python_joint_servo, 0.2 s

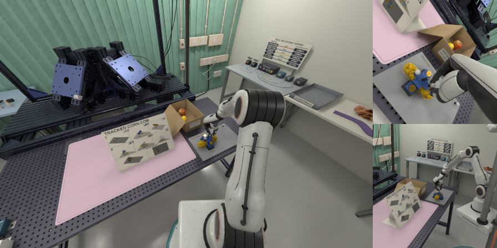R joints 11 33 99 -138 -40 109, 657 -58 114, -10 -22 -97, 70 68 -23, 3, tips 18 46 176, 26 77 177, 9 64 89, -14 61 79, -31 59 72. Torso joints 579. Base. Camera 22 154 849, 71 -2 -70, -3 -100 0
arm.servo_j([0.194, 0.574, 1.731, -2.417, -0.699, 1.900])
arm.gripper.move(0.003)
arm.move_thumb(0.018, 0.046, 0.176)
arm.move_index(0.026, 0.077, 0.177)
arm.move_middle(0.009, 0.064, 0.089)
arm.move_ring(-0.014, 0.061, 0.079)
arm.move_little(-0.031, 0.059, 0.072)
torso.move(0.579)
base.move(0.000, 0.000, 0.000)

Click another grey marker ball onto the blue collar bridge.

arm.servo_j([0.194, 0.584, 1.735, -2.407, -0.696, 1.887])
arm.gripper.move(0.000)
arm.move_thumb(0.024, 0.079, 0.164)
arm.move_index(0.029, 0.047, 0.163)
arm.move_ring(-0.014, 0.062, 0.079)
arm.move_little(-0.030, 0.059, 0.072)
torso.move(0.578)
